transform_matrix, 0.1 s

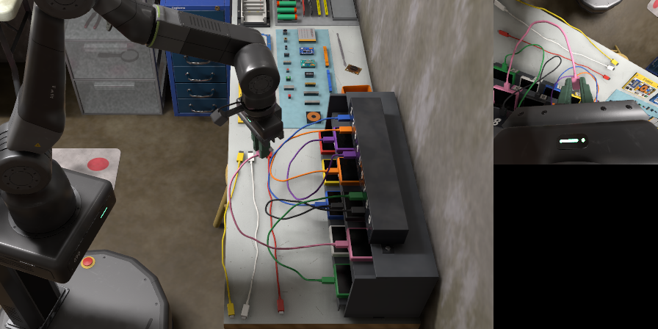R 518 202 220, 4 5 -100, -76 65 0, 15. Camera 757 -610 1158, -21 62 -76, 95 32 0
matrix: -0.648 -0.760 0.039 0.518 -0.759 0.649 0.053 0.202 -0.066 0.004 -0.998 0.220; gripper: 0.015

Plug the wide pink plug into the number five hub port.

matrix: -0.764 -0.643 0.055 0.570 -0.641 0.766 0.047 0.205 -0.072 0.001 -0.997 0.225; gripper: 0.000
